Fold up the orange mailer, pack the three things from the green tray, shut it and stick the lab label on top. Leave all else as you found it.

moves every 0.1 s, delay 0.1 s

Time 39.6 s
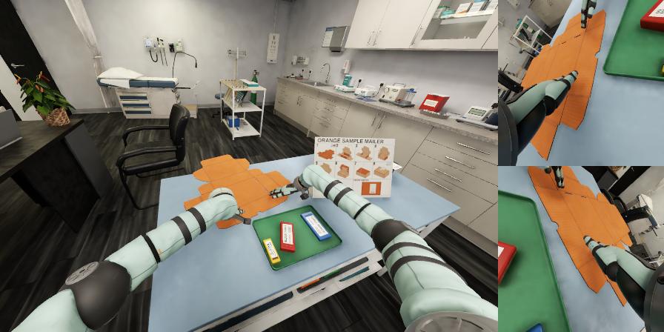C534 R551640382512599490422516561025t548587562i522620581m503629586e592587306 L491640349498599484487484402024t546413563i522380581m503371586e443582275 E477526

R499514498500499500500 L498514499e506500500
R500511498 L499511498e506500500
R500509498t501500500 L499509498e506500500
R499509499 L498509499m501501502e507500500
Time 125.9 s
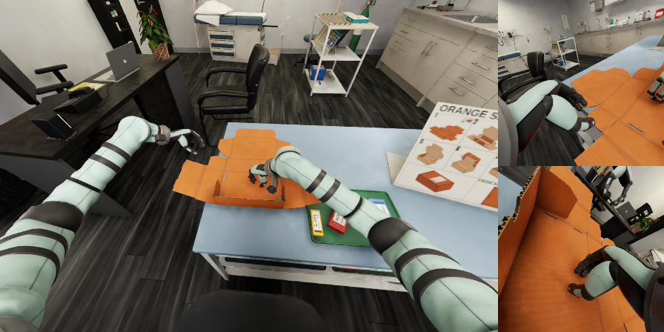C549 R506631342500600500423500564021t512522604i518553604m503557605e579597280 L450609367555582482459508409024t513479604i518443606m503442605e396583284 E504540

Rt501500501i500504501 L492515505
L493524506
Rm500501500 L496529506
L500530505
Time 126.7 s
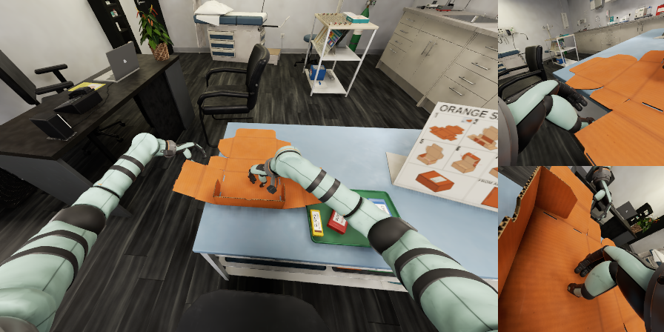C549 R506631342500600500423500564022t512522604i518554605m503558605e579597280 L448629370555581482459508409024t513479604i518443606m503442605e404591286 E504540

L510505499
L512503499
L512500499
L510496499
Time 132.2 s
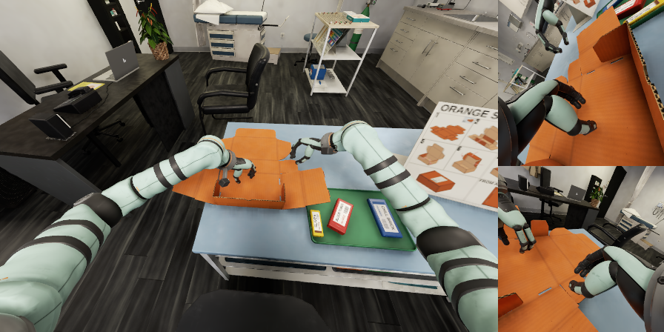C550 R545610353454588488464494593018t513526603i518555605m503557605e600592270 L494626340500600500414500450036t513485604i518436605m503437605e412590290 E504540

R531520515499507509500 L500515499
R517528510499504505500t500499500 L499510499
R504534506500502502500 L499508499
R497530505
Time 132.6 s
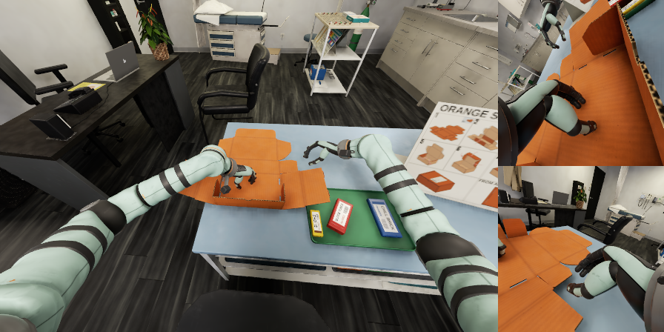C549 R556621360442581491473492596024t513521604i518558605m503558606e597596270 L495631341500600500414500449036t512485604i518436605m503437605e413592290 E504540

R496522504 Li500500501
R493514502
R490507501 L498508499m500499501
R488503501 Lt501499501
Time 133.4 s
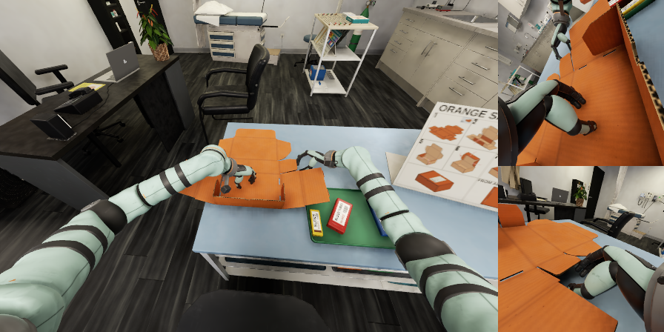C549 R549630362442581492474491596024t513521604i518558605m503558606e592599272 L495631341500600500414500450036t512485605i517437605m503437605e413592290 E504540

R489486501500500499500
R486485501501500497500 Lt501499500
R482484501502500495500e495499505
R478486501502501493500
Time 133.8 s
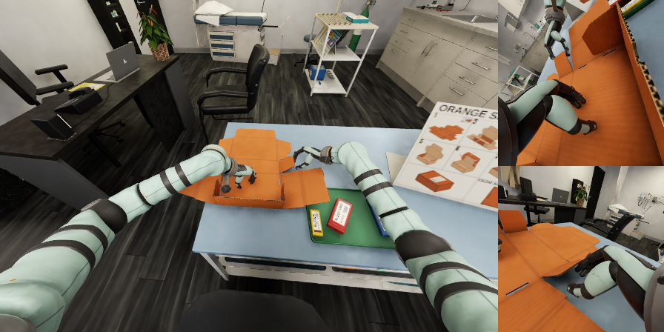C549 R544625362445583493474491596024t513521604i518558605m503558606e591598273 L495631341500600500414500450036t513485605i518437605m504437605e413592290 E504540

R476489502503501490500 L498509499
R474493502503501488500i500500501 Lm500499501
R474496501503501487500
R475500501504501487500
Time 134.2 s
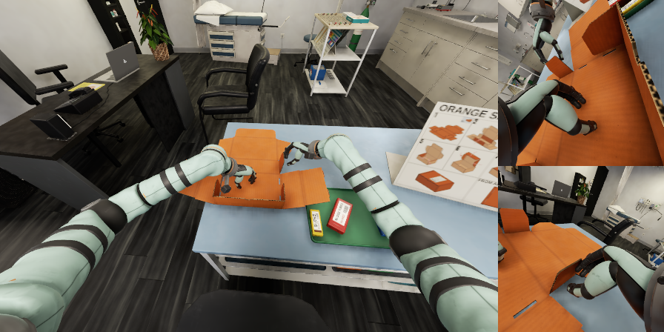C549 R534621363459591497474492596024t513521604i517557605m503558606e587596277 L495631341500600500414500450036t513485605i518437605m504436605e413592290 E504540

R475504501504501487500i501501500
R477508501503501488500
R479512501503500489500
R484515501502500493500
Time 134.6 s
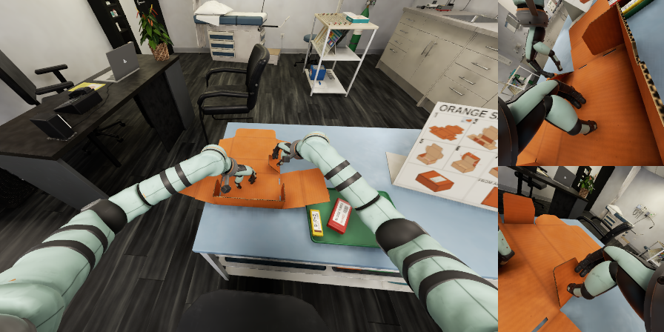C549 R524625364477597503474491596024t513521604i518557606m503558606e580596280 L495631341500600500414500450036t513485605i518437605m504436605e414592290 E504540

R489516501 Li500499501
R495510500 Lt500498500
R499503500
R500501500
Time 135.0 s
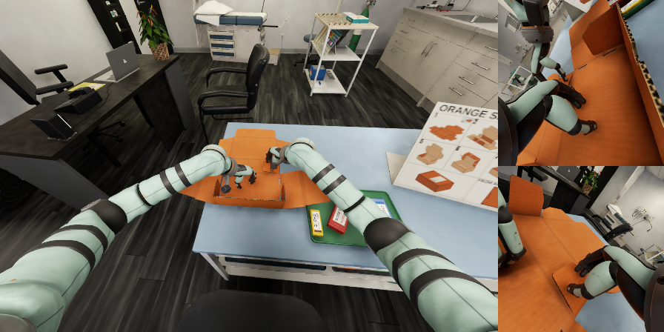C549 R521630364481598504474491596024t513521604i518558606m503558606e577598280 L495631341500600500414501450036t513485605i518437606m504436605e414592290 E504540

R499500500i499500500
R496497499 Li500499500m500499500
R493492498
R490486497
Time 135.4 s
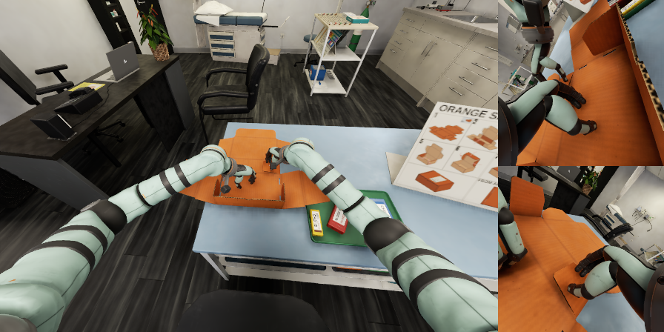C549 R519629364481598504474491596024t512521604i518558606m503558606e576597280 L495631341501600500414501450036t513485605i518436606m504436605e413592290 E504540

R487480495 Li500499500
R490472492
R494467489 Lt501499500
R497470490 Lm499499500
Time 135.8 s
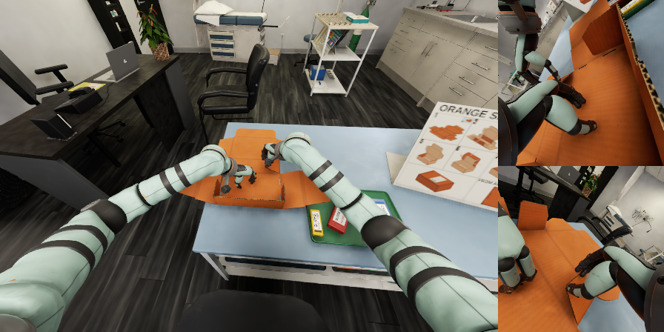C549 R515619361481598504474491596024t513521604i517558606m503558606e576596282 L495631341500600500414500450036t513485604i518436605m504436605e414592290 E504540

R499476492500499499500t500499501i500501500m500501500
R503485497500495497500
R508493502501490494500t500499500
R513495505502485491500 Li499499500
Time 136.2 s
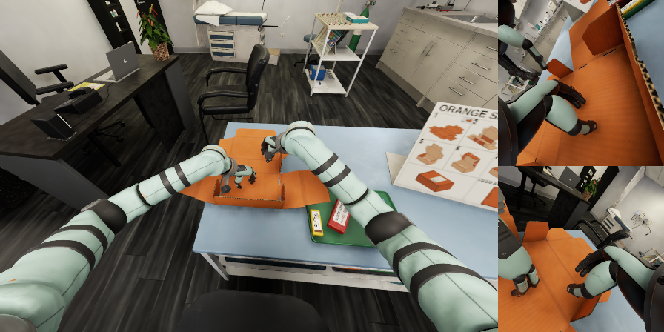C549 R515610358484599504468491594026t513520605i517559606m503558606e578592284 L495631341500600500414500450036t513485604i518436605m503436605e414592290 E504540

R516494506503481488500 Lm500500501
R517493506504478486500
R516493505503479487500
R513494504502483490500 Lm501500500
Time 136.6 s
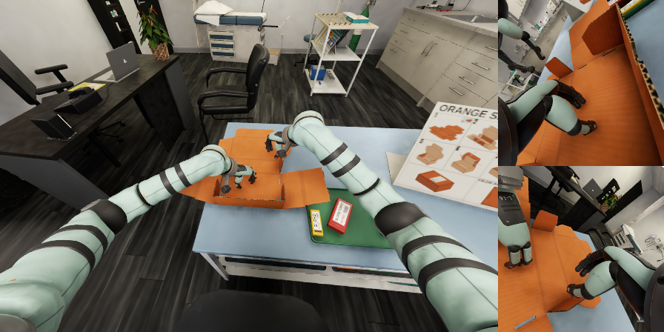C549 R523608360501600507441495580026t513520604i517559606m503559606e582586287 L495631341500600500413500450036t513485604i518436605m503436605e413592290 E504540

R510496504502488492500
R505498502501494496500
R501499500500498499500 Li500499500
R500499500
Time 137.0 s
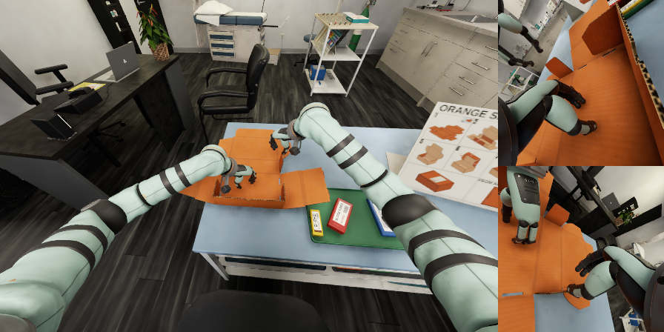C549 R526606362509599510429500570026t513520604i517559606m503559606e583583288 L495631341500600500414500450036t513485604i517436605m503436605e414592290 E504540

Li500500501m500500501
Lt500499501
hold
R500499499
hold
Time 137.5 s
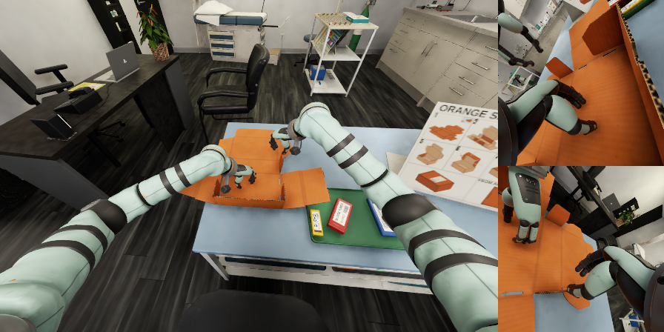C549 R526606361509599510429500570026t513520604i517559606m503559606e583583288 L495631341500600500414500450036t513485605i518437606m504436606e414592290 E504540

hold
hold
R506505503502494498500t500498500i500502500m500502500 Lt500499500i500499500
R511512506504487497500
R512516507504486497500 Li500500499
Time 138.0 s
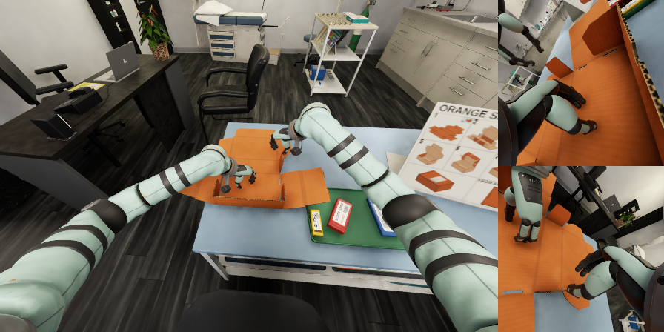C549 R528608362511599513424500565028t512519604i517560606m503560606e585584287 L495631341500600500414500450036t513485605i518436606m504436606e414592290 E504540

R510519506503489497500
R504520504501494498500 Lt500499500
R500519503
R499517502
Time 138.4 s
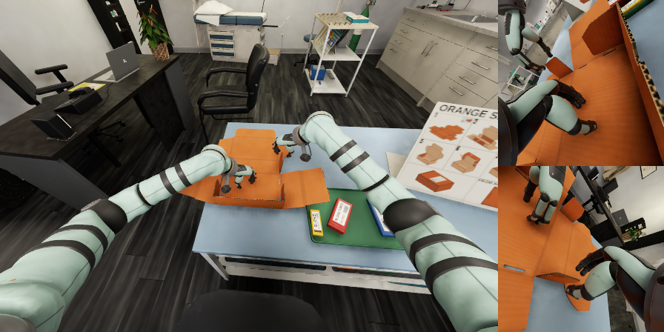C549 R531617365512598517416500554030t512518604i517561606m503561606e584587285 L495631341500600500414500450036t513485605i518437605m504436605e413592290 E504540

R499513501 Lt500499500
R499507501
hold
hold
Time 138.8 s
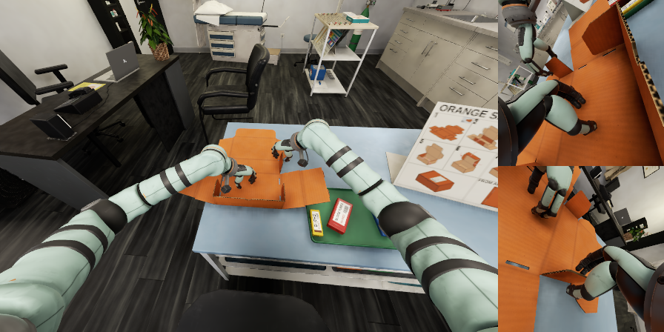C549 R531621365512598517416501554030t512518604i517561606m503561606e583588285 L495631341500600500414500450036t513485604i518437605m504436605e414592290 E504540

Rt500503500i500496500m500496500 Li500500501
Rt500505500i500494500m500494500
Rt500505500i500494500
Rt500505500i500494499m500494499
Rt500504500i500494499m500494499
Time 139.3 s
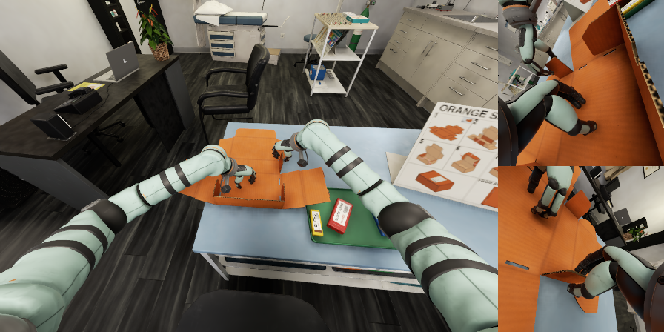C549 R531621365512598517416501554020t513522604i517555606m503555606e583588285 L495631341500600500414500450036t513485604i518437605m504437605e413592290 E504540

Rt500504500i500494500m500494500
Rt500504500m500495500
Rt500504500i500496500m500495500 Lt500498500
Rt500504500i500494500m500495500
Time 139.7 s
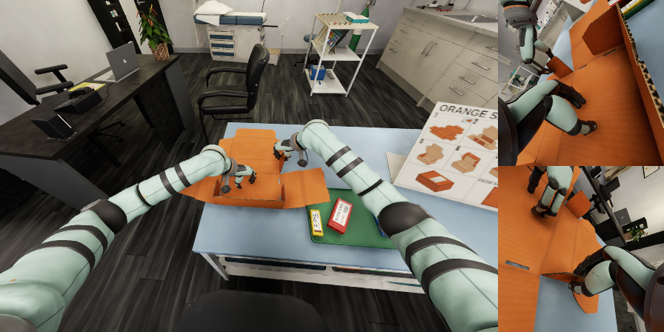C549 R531621365512598517416501554009t513527604i517549606m503549605e583588285 L495631341500600500414501450036t513485604i518437605m504437605e413592290 E504540

Rt500499500m500499500 Li501499500
Ri500494500
R500500500t501507498i500497498m500497498
Rt501513496i500495497m500495498
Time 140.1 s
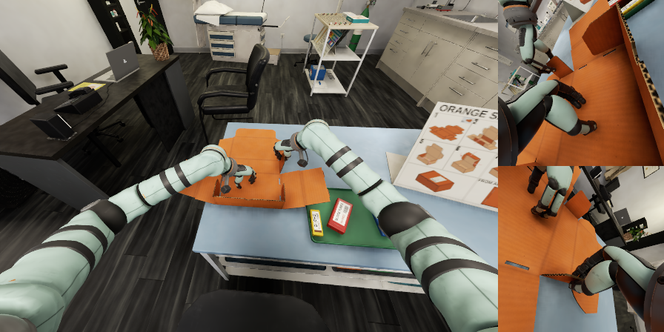C549 R531621365512598517416500554006t512526605i517543606m503548606e583588285 L495631341500600500414501450036t513485604i518436605m504436605e413592290 E504540

Rt502517494i500494496m501494497 Li500499500
R500499499500499500500t502515495m501493497
R499496496500498500500
R498493492500496500500t502512496m500492496
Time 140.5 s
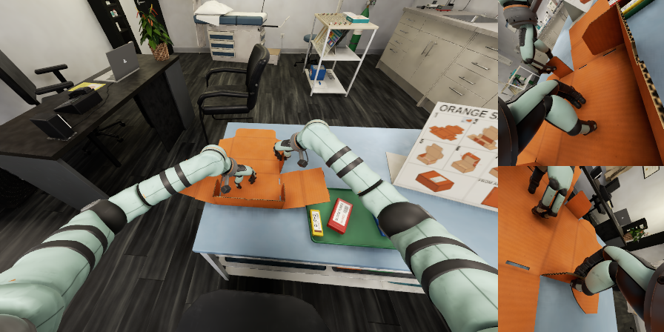C549 R531621365511598518415500553001t512531604i518540603m504548606e583588285 L495631341500600500414500450036t513485604i518436605m504436605e414592290 E504540

R497492488500494500500i499496498
R497491484500494500500
R498492482500494500500
R498494482499493500500t505512496i499495498
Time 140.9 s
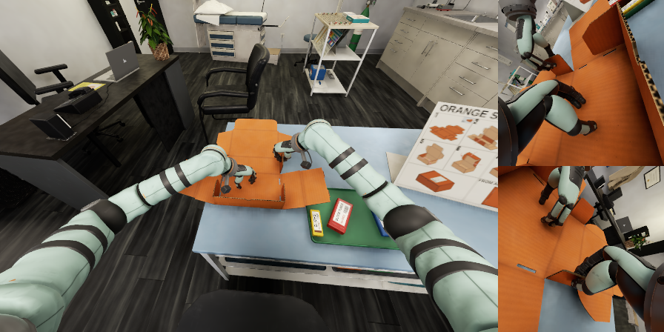C550 R530618359510598519411500546000t510531603i518541603m504547605e587589282 L495631340500600500414500450036t513485604i518437605m504437605e413592290 E504540

R498496482499493500500 Lm499499500
R498499481499493500500
R498501481499493500500i500492497m500494498 Lm499498501
R498504482499493500500 Lt498496501
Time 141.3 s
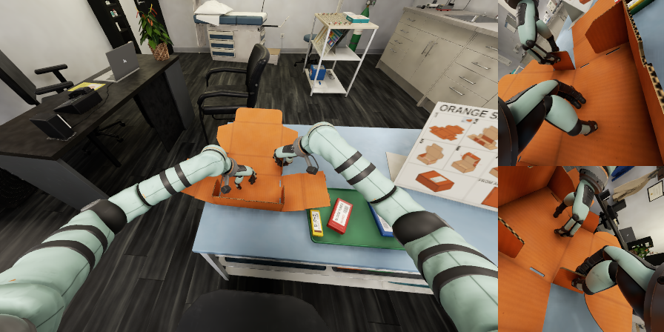C549 R529618351508598520407500536000t510532603i517542604m504545604e591590279 L495631340500600500413500450037t514486604i518436605m503437605e413592290 E504540

R498507483499492500500 Li499499501
R499510484499492500500 Lt498496500
R499511486499494500500
R499511490499495500500t506511496i498491495m501497499
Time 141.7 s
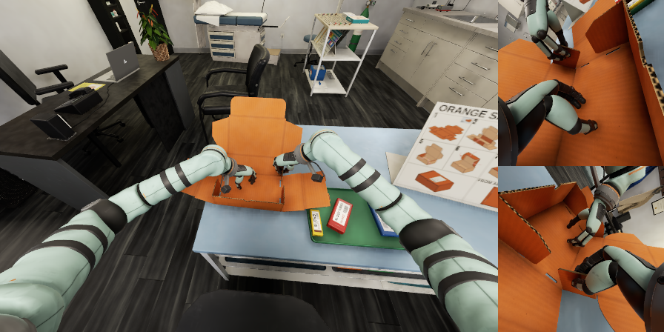C549 R529620345506598521403500526000t511532604i519542605m503544604e593593277 L495631341500600500414500450036t514485605i518436606m503436605e414592291 E504540

R500509494
R500506498 Lt497496499
hold
hold
